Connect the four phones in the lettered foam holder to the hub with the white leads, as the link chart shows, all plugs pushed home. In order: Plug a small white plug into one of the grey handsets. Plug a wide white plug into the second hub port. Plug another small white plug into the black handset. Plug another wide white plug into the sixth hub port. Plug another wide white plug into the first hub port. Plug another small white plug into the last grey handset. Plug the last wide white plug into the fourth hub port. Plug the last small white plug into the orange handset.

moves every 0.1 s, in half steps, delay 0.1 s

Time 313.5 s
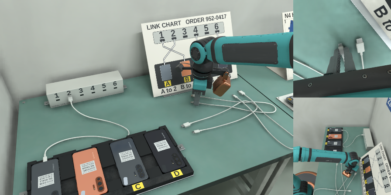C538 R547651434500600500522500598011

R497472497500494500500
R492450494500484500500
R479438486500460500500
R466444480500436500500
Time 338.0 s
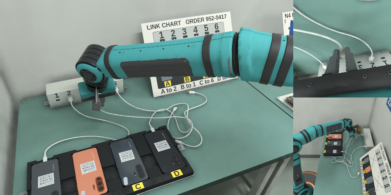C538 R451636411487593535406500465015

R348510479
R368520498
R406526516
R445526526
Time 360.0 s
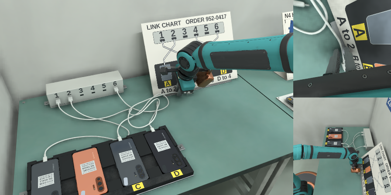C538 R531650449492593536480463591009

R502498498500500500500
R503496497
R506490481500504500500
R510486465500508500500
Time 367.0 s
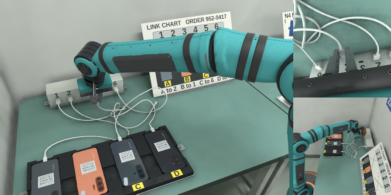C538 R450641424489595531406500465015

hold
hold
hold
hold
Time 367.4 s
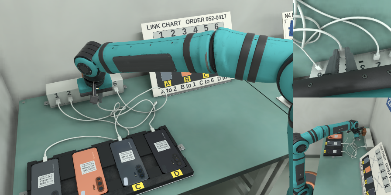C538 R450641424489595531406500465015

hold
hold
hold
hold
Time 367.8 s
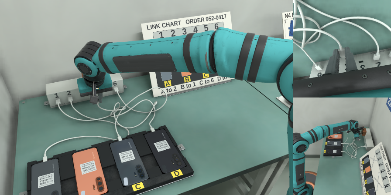C538 R450641424489595531406500465015

hold
R495502519498504499500
R488506538496508500500
R481508551496512500500
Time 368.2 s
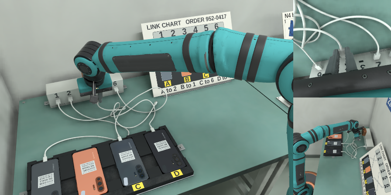C538 R449641425489595530406500466015

R481508553498512499500
R485502544500508500500
R489500534
R493498523
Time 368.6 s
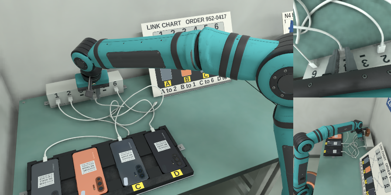C538 R446643433491595529404500471015

R495496517
R495496509
R496496505
R495496503
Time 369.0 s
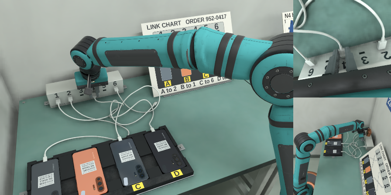C538 R445643435491595529404500471015

R496496501502496501500
R499496504502490501500
R503496505501486502500
R503496505501488503500
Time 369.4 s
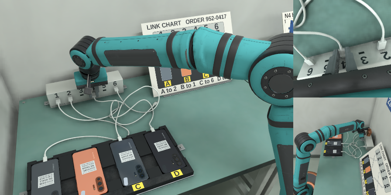C538 R445643436491595529405501469015

hold
R501496504
hold
hold
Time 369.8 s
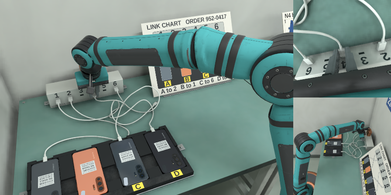C538 R445643436490595528406500465015

R499496508
R497496514
R496496516
R496496518
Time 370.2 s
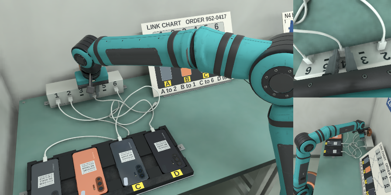C538 R445643436490596527406500465015

hold
hold
R500496504
R502496501
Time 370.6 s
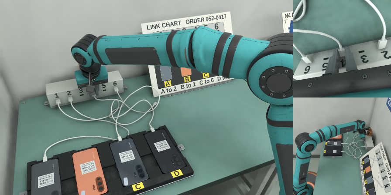C538 R444643437490596527406500465015

hold
R502496501
R502496501
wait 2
R502496501502500501510
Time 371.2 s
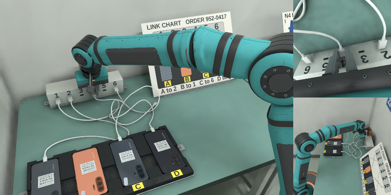C538 R444643437489595528406500465015

hold
hold
hold
R507482494
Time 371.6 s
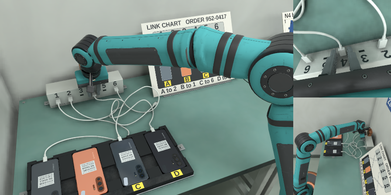C538 R444643438489595528406500465025

R513458488
R535436481498488499505
R567428476496470499500
R591438480494446498500
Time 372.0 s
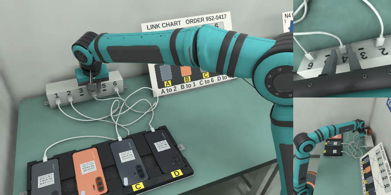C538 R446639436489595528407500464030

R601458483492426494500
R595476487490414493500
R589488490490408490500
R585492492492408491500
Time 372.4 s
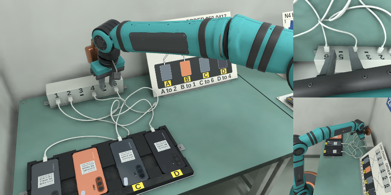C538 R461631433483597519425500434030

R581494493494406490500
R579494493495406489500
R577496493496406487500
R578496495497406486500
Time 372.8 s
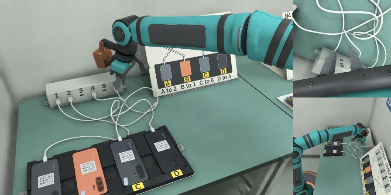C538 R474630432482598506468500405030

R578494495501406485500
R582494497503406486500
R582494498503406486500
R588496500505406487500
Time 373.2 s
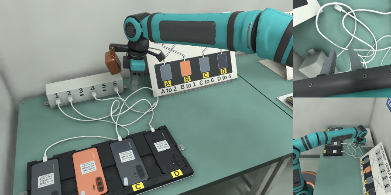C538 R486630432489599498521501402030

R594500499507406487500
R592508500508414488500
R579522498507426490500
R557526500507446493500
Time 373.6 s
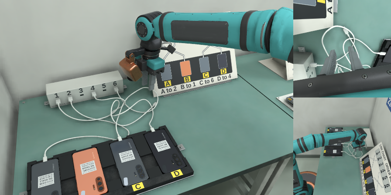C538 R500630432496600498567501425030

R533522500
hold
R506500498500496500500
R502496499
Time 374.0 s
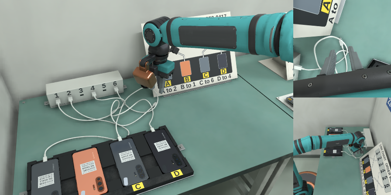C538 R507634432500600500582500443030

R502496499
hold
R500502500500500500490
R489518502
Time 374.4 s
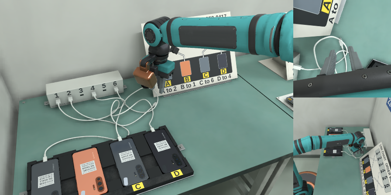C538 R507634432500600500583500444030

R477538506
R471560508500498500500
R471570508
R481564504
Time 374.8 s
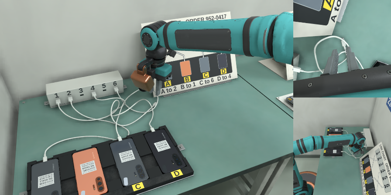C538 R504639433500600500583500444020

R491548501
R499530498
R505512497
R510502493
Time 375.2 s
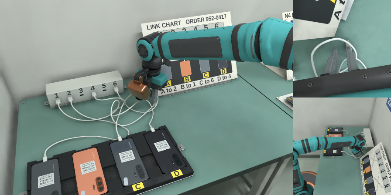C538 R502649433500600500583500444020

R517498489
R520496487
R522498486
hold
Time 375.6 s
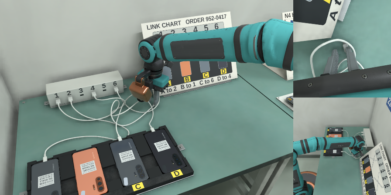C538 R503649432500600500583500444020

R510498493
hold
R503496498
hold
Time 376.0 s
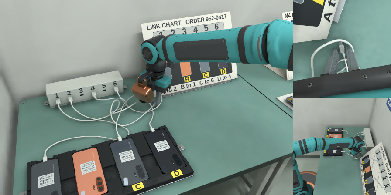C538 R505649431500600500583500444020

hold
R503502501502498499500
R503506501
R503510501
R502510499
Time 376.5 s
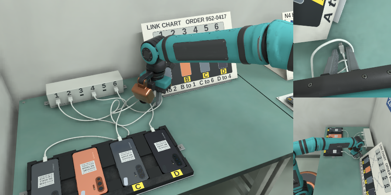C538 R505650431500600500584500445020

R503506498
hold
hold
R502498499500500500480
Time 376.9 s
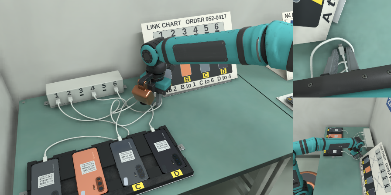C538 R505651431500600500584500445020

hold
hold
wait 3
R501474497
R498448497
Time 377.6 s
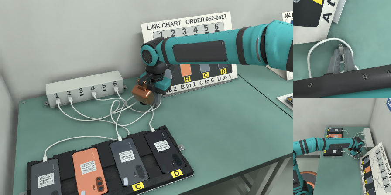C538 R505651431501600500584500445011

R497422495
R496410493
R493404493500508500500
R489404491500520500500
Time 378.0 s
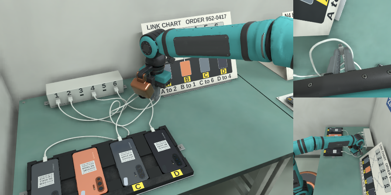C538 R505642431500600500584500445011

R476412482500540500500
R461424473498558501500
R444446463498572501500
R433468453499580501500
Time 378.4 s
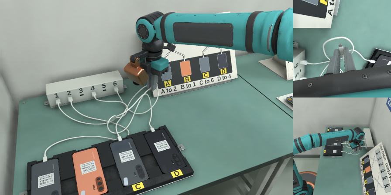C538 R501628428501600500573500431011

R426484448500582500500
R425492447502580501500
R431496451502568501500
R440496456501552503500
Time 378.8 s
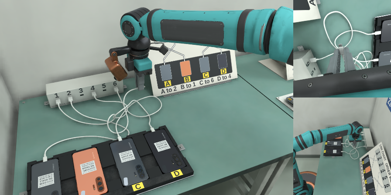C538 R489624421501600500535500406011

R460496471499532502500
R481498484
R495498493
hold
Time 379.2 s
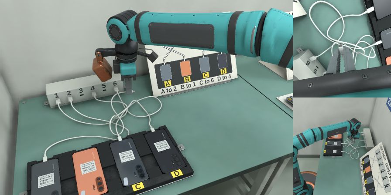C538 R481624415500600500513500401011

hold
R481504488500504500500
R458510479500512500500
R433512466500536498500
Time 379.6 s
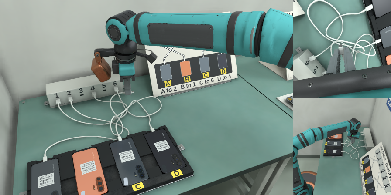C538 R480624414500600500511500401011

R419506460500562498500
R420502458500580498500
R424498461498588498500
R431498463497590496500
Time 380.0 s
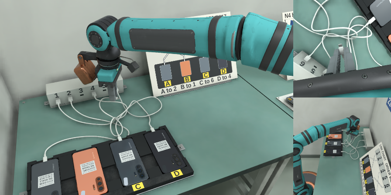C538 R467626409502600500478500402011

R435496463497590497500
R436498458498592496500
R435496455498592497500
R431496442496590498500
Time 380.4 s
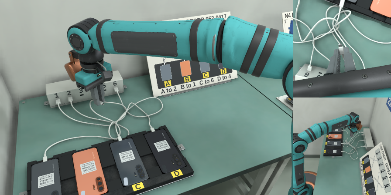C538 R456626403503600497433500426011

R431502430496586499500
R442530414497562500500
R458562404498538499500
R480590414
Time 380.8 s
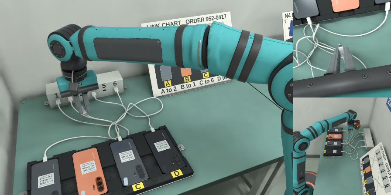C538 R445628391502600495408500461011

R497596432
R505584457499500502500
R509562471
R507536486
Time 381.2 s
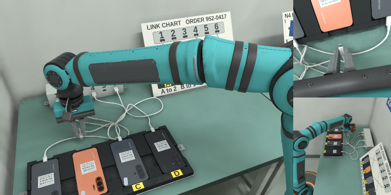C538 R444643381503600494406500465011

hold
hold
hold
hold
R507500488502510501500
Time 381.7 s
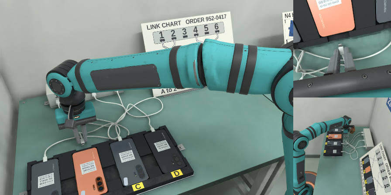C538 R444647380502600494407500464011

R510502478502516501500
R513504471502518501500
R511502472
R509500476500506500500
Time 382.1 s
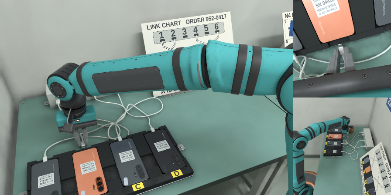C538 R446647377501600495404500472011

R510498480
R510498488500502500500
R510498494
R511498497
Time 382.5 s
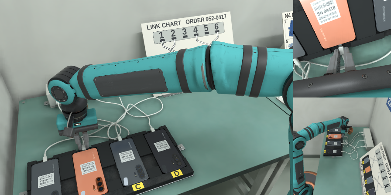C538 R447648374501600495404500474011

R511498497500498500500
R507498496500492500500
R503498495500484500500
R502498492499484498500
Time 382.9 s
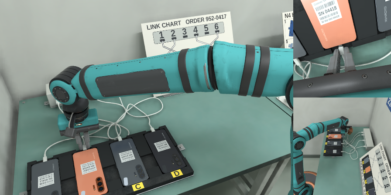C538 R447648374501600496404499472011

R500498492499486498500
hold
R503498492
hold
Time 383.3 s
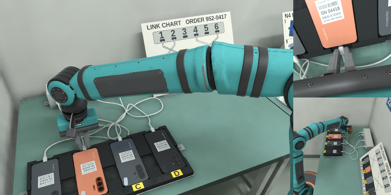C538 R447648374502600496406500465011

hold
R503498491
R505498487
R506498485
R506498483
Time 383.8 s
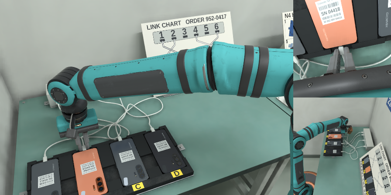C538 R447648373502600496406500465011

hold
hold
R503498492
R501498496
R501498498
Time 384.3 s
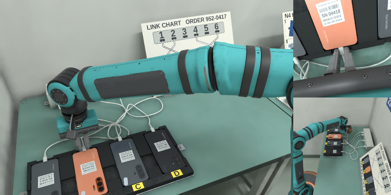C538 R447648372502600497406500465011

hold
hold
R501498496497500501510
hold
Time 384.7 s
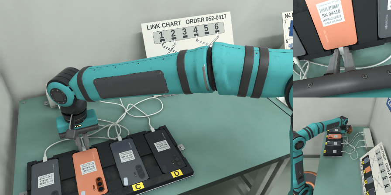C538 R447648372502600496406500465012

hold
hold
R502486501
R502466501
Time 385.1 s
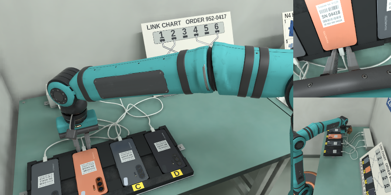C538 R447648372502600495406500465021

R501436503500500500539
R501406503
R501386503
R502376501
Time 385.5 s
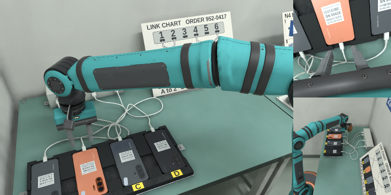C538 R447638373502600495406500465055

R502386501
R503406499
R503436499
R503464499
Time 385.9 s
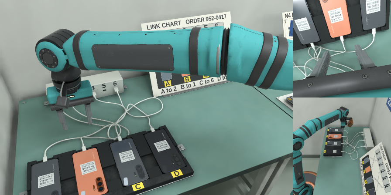C538 R447621373502600495406500465060

hold
hold
hold
hold
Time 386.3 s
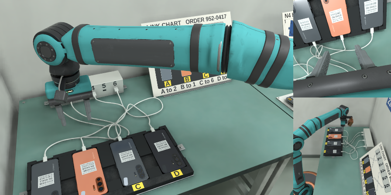C538 R447618373502600495406500465060

hold
hold
hold
hold
